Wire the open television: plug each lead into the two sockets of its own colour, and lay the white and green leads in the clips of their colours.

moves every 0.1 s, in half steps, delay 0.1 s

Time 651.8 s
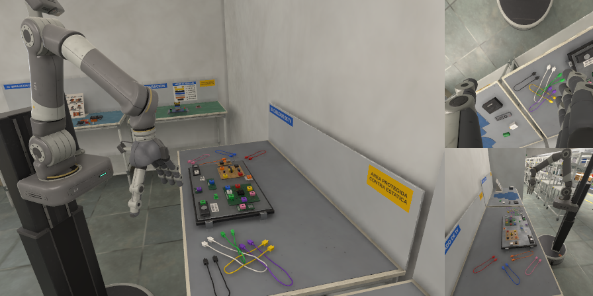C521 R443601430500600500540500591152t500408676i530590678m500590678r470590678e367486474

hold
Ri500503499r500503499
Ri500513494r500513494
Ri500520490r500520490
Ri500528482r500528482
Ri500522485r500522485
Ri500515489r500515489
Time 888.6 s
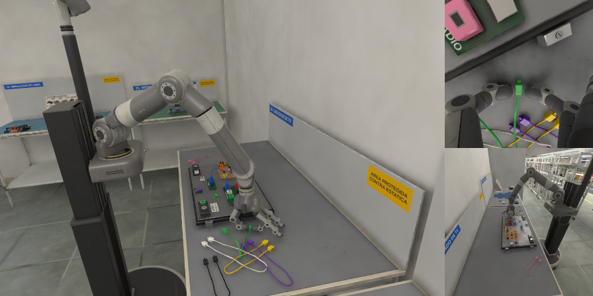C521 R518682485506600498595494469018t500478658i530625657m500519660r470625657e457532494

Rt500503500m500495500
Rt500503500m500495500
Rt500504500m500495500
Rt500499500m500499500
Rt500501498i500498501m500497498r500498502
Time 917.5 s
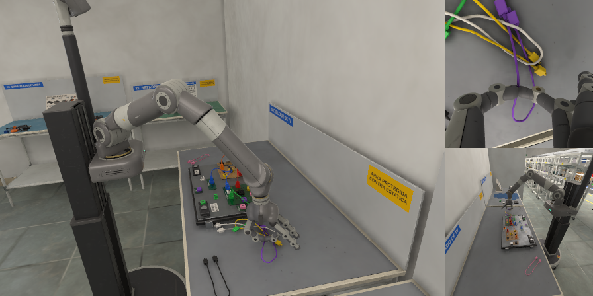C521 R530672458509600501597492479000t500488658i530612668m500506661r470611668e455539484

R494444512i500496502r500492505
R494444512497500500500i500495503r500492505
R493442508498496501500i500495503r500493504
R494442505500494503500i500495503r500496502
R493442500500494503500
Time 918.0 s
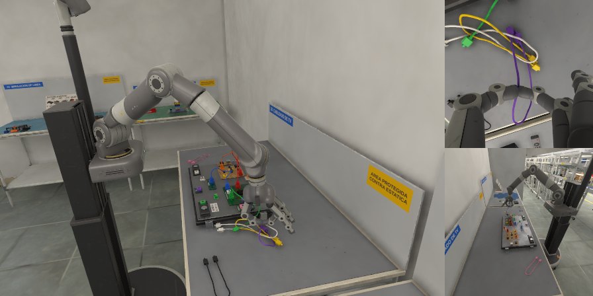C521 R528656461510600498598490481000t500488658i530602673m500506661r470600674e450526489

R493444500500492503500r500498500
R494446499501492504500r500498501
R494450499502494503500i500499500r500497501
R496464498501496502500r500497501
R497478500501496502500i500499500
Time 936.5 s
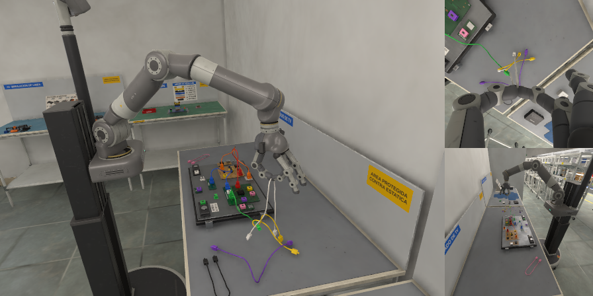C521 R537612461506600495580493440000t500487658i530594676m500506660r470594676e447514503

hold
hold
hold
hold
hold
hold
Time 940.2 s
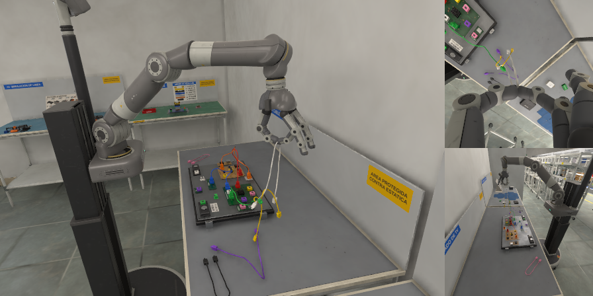C521 R542577458506600495580493440000t500487658i530594676m500506660r470594676e448517501

R514488479
R511490484
R506494491
hold
R499498498
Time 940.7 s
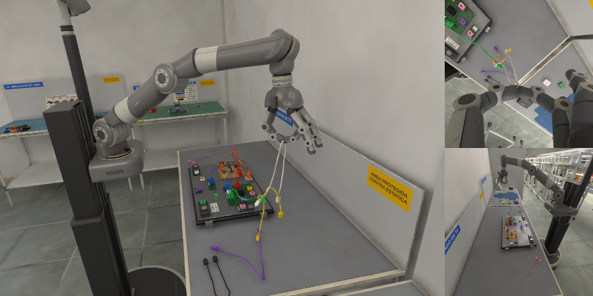C521 R545574453506600495580493440000t500487658i530594676m500506660r470594676e454525497

hold
hold
R500500500
hold
hold
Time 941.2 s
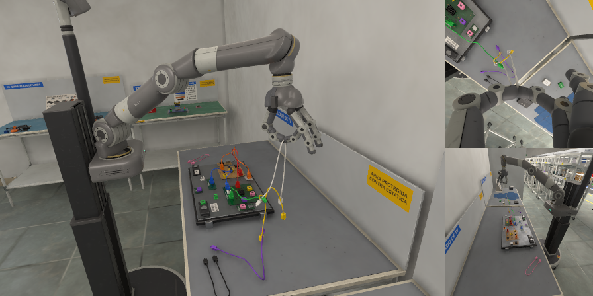C521 R545574453506600495580493440000t500487658i530594676m500506660r470594676e454526497

hold
hold
hold
hold
hold
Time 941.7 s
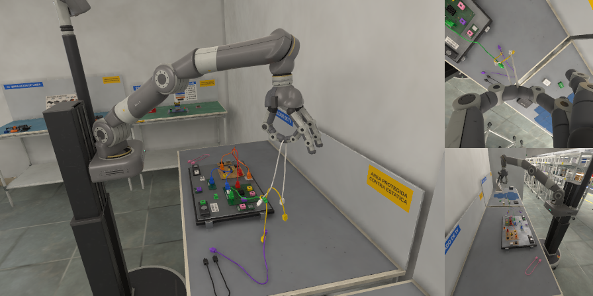C521 R545574453506600495580493440000t500487658i530594676m500506660r470594676e454526497

hold
hold
hold
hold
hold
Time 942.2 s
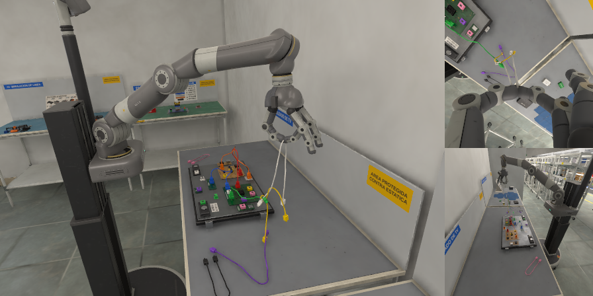C521 R545574453506600495580493440000t500487658i530594676m500506660r470594676e454526497

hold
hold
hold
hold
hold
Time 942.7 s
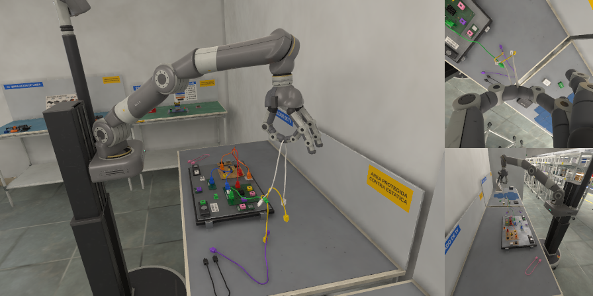C521 R545574453506600495580493440000t500487658i530594676m500506660r470594676e454526497

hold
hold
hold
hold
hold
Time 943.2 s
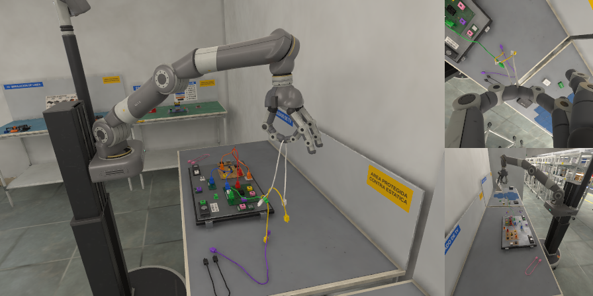C521 R545574453506600495580493440000t500487658i530594676m500506660r470594676e454526497

R498500491
R497500482
R497500477
R498498474
R498498474
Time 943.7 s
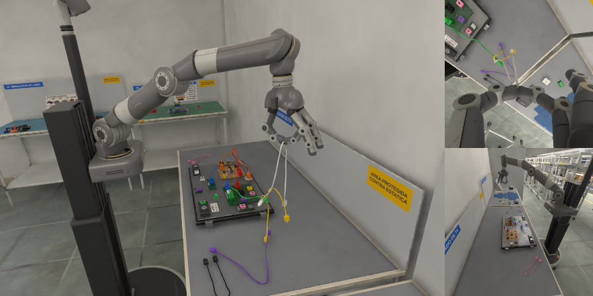C521 R545574449506600495580493440000t500487658i530594676m500506660r470594676e455530494

R497500472
R495500471
R495500474e516558468
R496502485e509540478
hold
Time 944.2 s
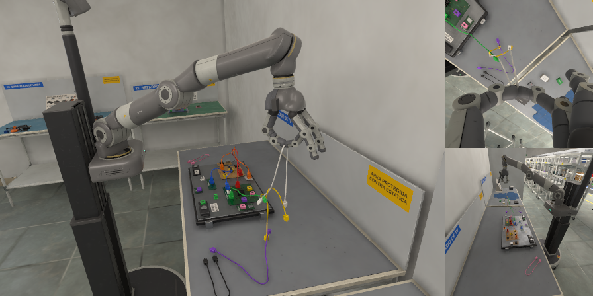C521 R544574442506600495580492440000t500487658i530594676m500506660r470594676e458540488

hold
hold
hold
hold
hold
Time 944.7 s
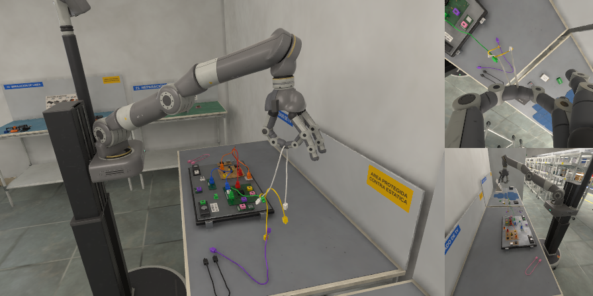C521 R544574441506600495580493440000t500487658i530594676m500506660r470594676e458541487

R500498500
hold
hold
hold
hold
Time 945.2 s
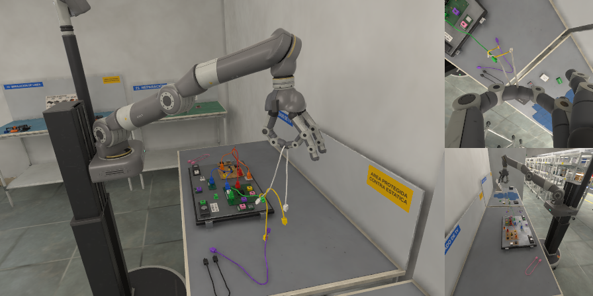C521 R544574441506600495580492440000t500487658i530594676m500506660r470594676e458541487

hold
hold
hold
hold
hold
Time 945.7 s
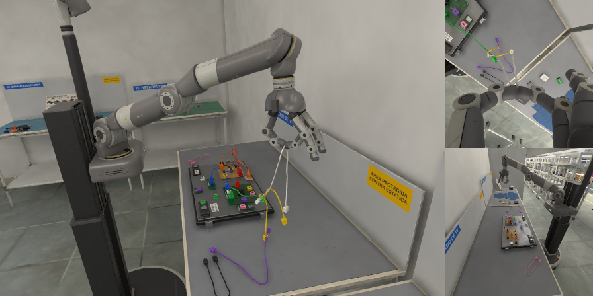C521 R544574441506600495580492440000t500487658i530594676m500506660r470594676e458541487

hold
hold
hold
hold
hold
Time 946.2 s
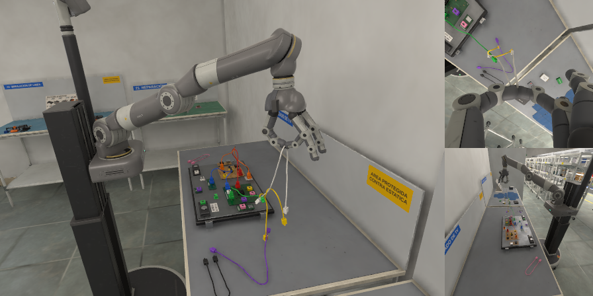C521 R544574441506600495580492440000t500487658i530594676m500506660r470594676e458541487

hold
hold
hold
hold
R499498498e495494504
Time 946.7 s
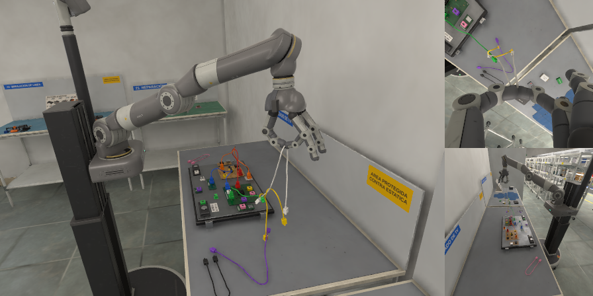C521 R544574441506600495580492440000t500487658i530594676m500506660r470594676e458541487

R501492494498502497500e484458509
R504486492496502491500e469424519
R506482491495500486500
R507480490492500486500
R510480487491500484500
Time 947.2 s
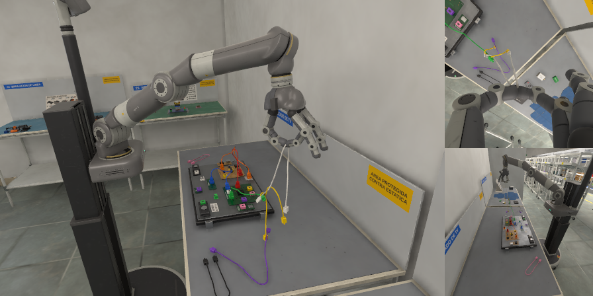C521 R544572440511599493579487440000t500487658i530594676m500506660r470594676e453529490

R509478486492500483500
R505478486492500483500
R508478487491500484500
R509480488491500484500
R509480488492500486500
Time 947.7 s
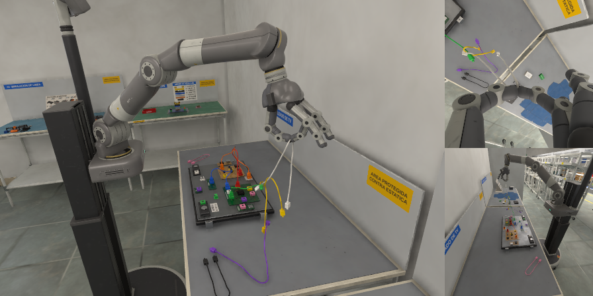C521 R547567436525596485576471442000t500487658i530594676m500506660r470594676e444516493

R506480488492500486500
R506482488492500486500
R504486489494500489500
R502490493496500495500
R502496496498500497500
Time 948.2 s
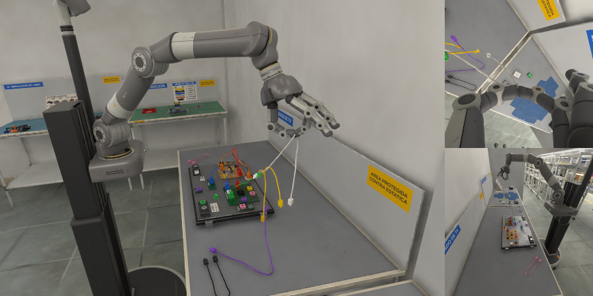C521 R549562433537591478571458444000t500487658i530594676m500506660r470594676e438509495

R502498499499500498500
hold
hold
hold
hold
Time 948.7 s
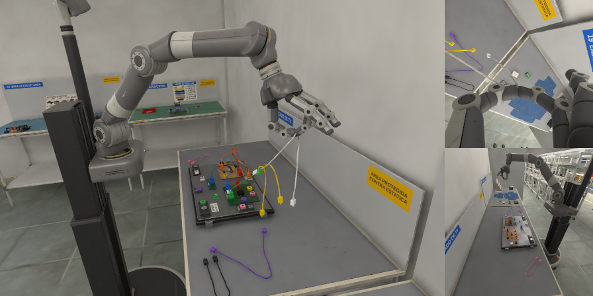C521 R550562432538590478571456444000t500487658i530594676m500506660r470594676e437509495

hold
hold
hold
hold
hold
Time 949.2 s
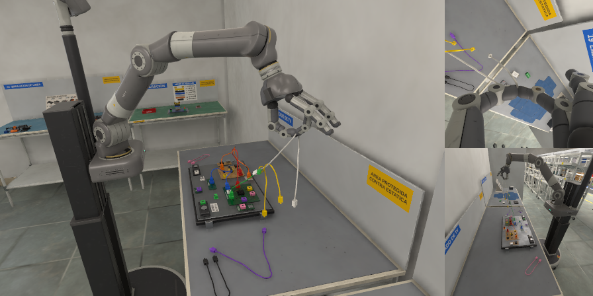C521 R550562432538590478571457444000t500487658i530594676m500506660r470594676e437509495

hold
hold
hold
hold
hold
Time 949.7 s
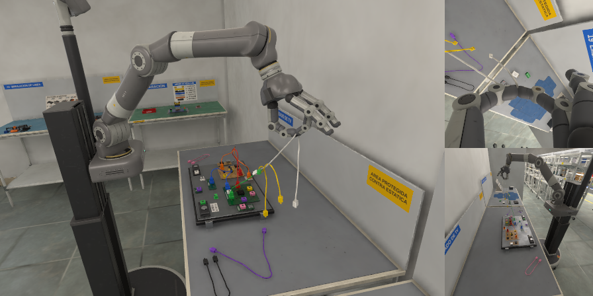C521 R550562432538590478571457444000t500487658i530594676m500506660r470594676e437509495

hold
R501494494
R503488490499500498500
R505486486
R506484485499500498500
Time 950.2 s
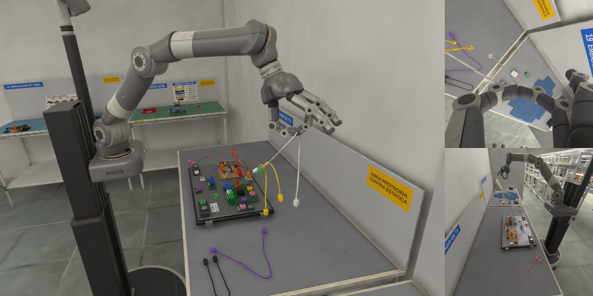C521 R550560431538590477571456444000t500487658i530594676m500506660r470594676e438509495

R507482482498500497500
R506482485
R506486488499500498500
R507488490
R506490491499500498500
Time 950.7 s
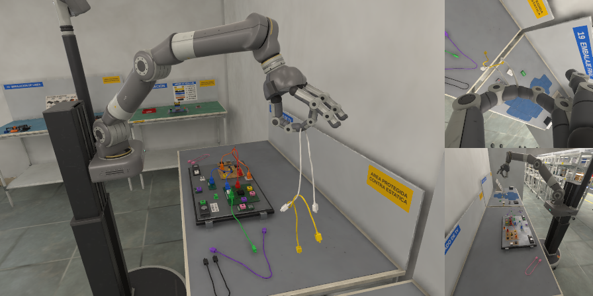C521 R552556427540589476570454445000t500487658i530594676m500506660r470594676e440513492

R502492493
hold
hold
hold
hold
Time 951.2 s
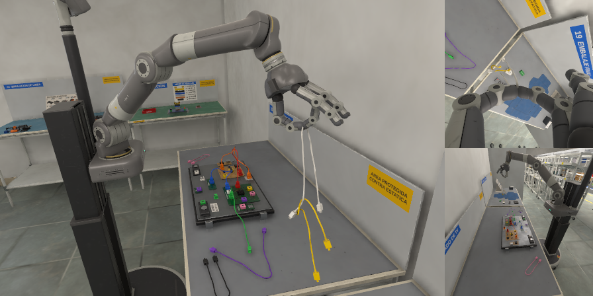C521 R553555426540588476569453445000t500487658i530594676m500506660r470594676e441514491

hold
hold
hold
hold
hold
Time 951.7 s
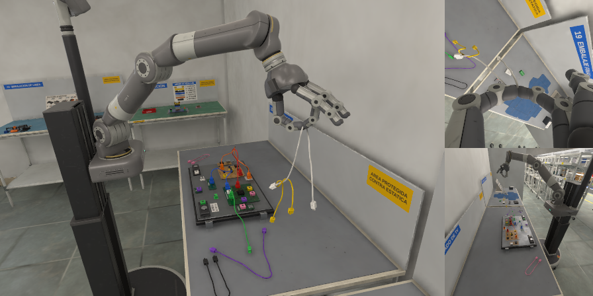C521 R553555426540588476569453445000t500487658i530594676m500506660r470594676e441514491

hold
hold
hold
hold
R505502516502500499500
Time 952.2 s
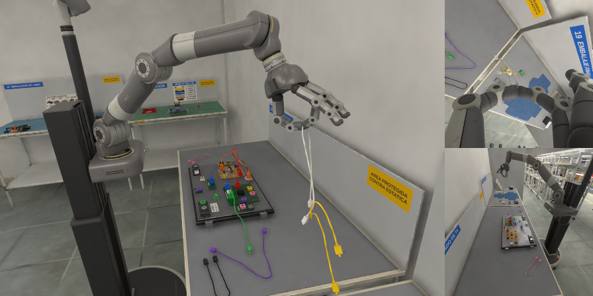C521 R553555426540588476569453445000t500487658i530594676m500506660r470594676e441514491

R509506531503498500500
R510506543503498500500
R513508548503500500500
R514508552503500500500
R515510554503500500500
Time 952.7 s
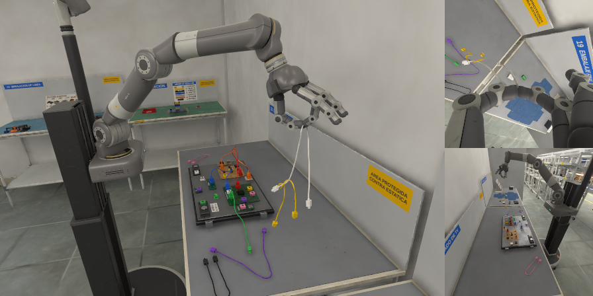C521 R555557436540589478570455445000t500487658i530594676m500506660r470594676e441512495

R515512556504500502500
R515510556504498502500
R514510555503498500500
R515508556504500499500
R515508556506500501500
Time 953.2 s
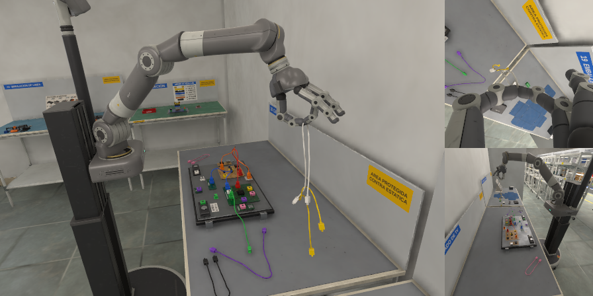C521 R560560451540590481571457444000t500487658i530594676m500506660r470594676e442510501

R517510555
R515512554504498502500
R514510555
R513510550504500499500
R512508546504500499500
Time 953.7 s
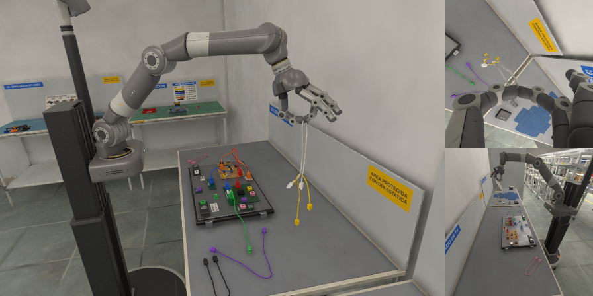C521 R564563467539591485571459443000t500487658i530594676m500506660r470594676e443510507

R508506534
R507504525
R504502515
R502502506503500500500
R501500502
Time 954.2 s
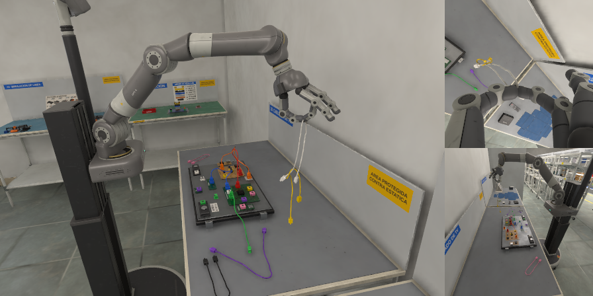C521 R566564474539591486571460442000t500487658i530594676m500506660r470594676e444509510

hold
hold
hold
hold
hold
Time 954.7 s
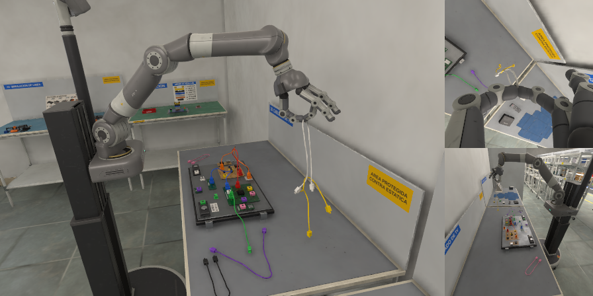C521 R566564474539591487571461442000t500487658i530594676m500506660r470594676e444510510

hold
hold
hold
hold
hold
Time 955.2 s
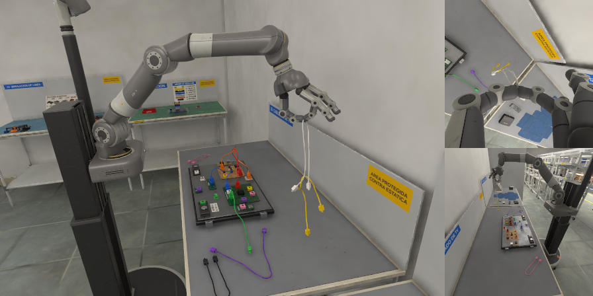C521 R566564474539591487571461442000t500487658i530594676m500506660r470594676e444510510

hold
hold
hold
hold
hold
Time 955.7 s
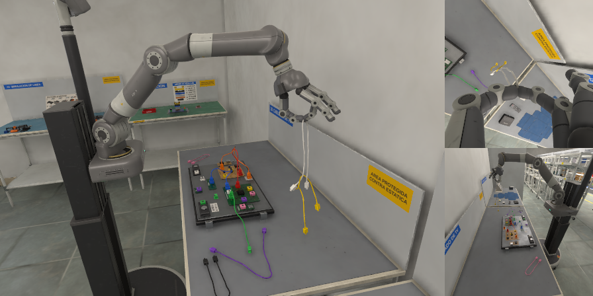C521 R566564474539591487571461442000t500487658i530594676m500506660r470594676e444510510

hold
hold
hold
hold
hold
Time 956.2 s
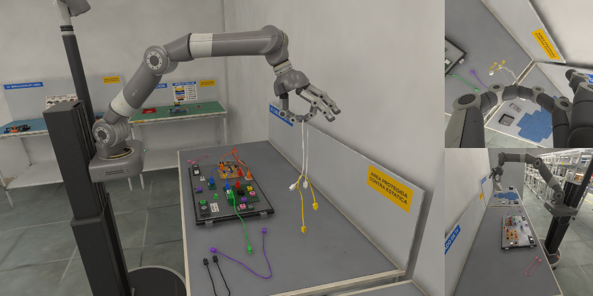C521 R566564474539591487571461442000t500487658i530594676m500506660r470594676e444510510

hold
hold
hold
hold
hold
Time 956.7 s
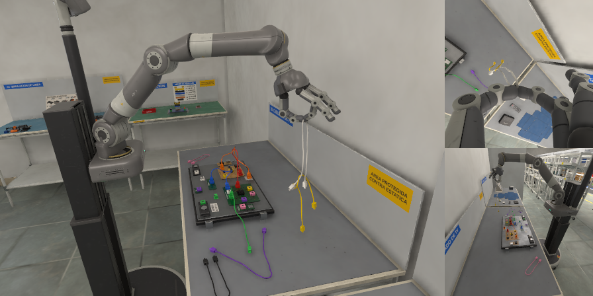C521 R566564474539591487571461442000t500487658i530594676m500506660r470594676e444510510

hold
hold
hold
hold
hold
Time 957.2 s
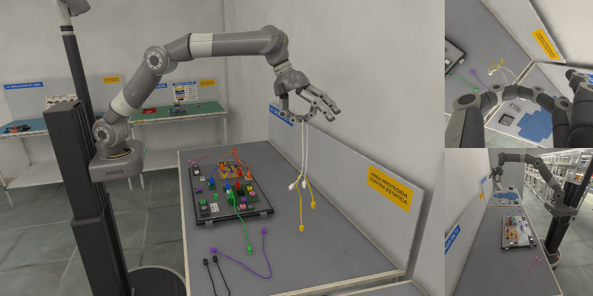C521 R566564474539591487571461442000t500487658i530594676m500506660r470594676e444510510

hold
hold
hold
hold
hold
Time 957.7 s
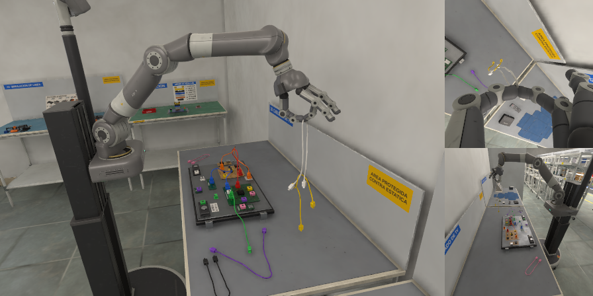C521 R566564474539591487571461442000t500487658i530594676m500506660r470594676e444510510

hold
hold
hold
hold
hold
R495500526501502502500
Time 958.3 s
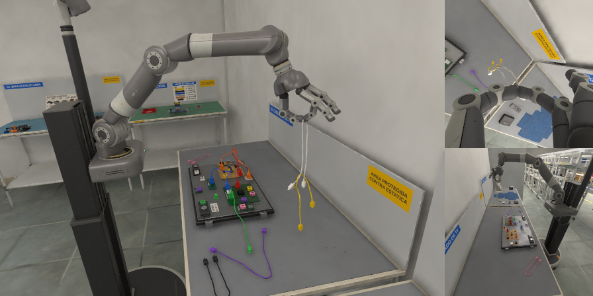C521 R566564474539591487571461442000t500487658i530594676m500506660r470594676e444510510

R494502555503504500500
R492502576504506502500
R488500584507508502500
R490502586507510502500
R490502586507510502500
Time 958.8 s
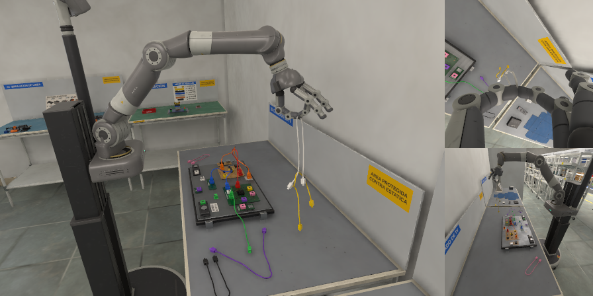C521 R565565489538592488569464437000t500487658i530594676m500506660r470594676e442506516

R489504588507508502500
R489504588507508502500
R490502586508508501500
R490502586508508501500
R488504587507508502500
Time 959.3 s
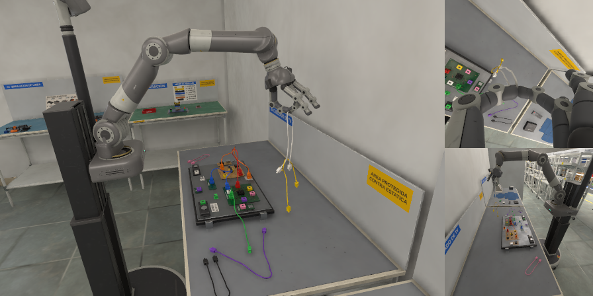C521 R562565513536593491563469429000t500487658i530594676m500506660r470594676e439503526

R490502586507508502500
R492506579508508501500e496498518
R492512566507508502500
R494522542504506502500
R498532524504504502500
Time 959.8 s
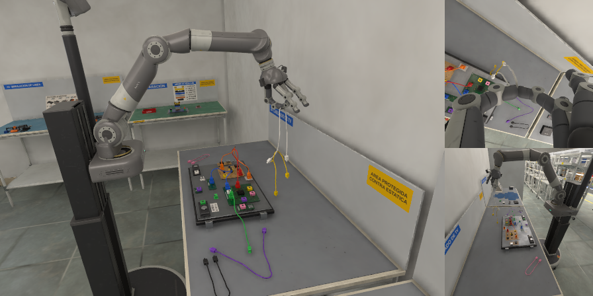C521 R559567535533594494558475422000t500487658i530594676m500506660r470594676e438502533

R500538507504504502500
R501540494503506500500
R504538479501506502500
R505536466
R509534453500502500500
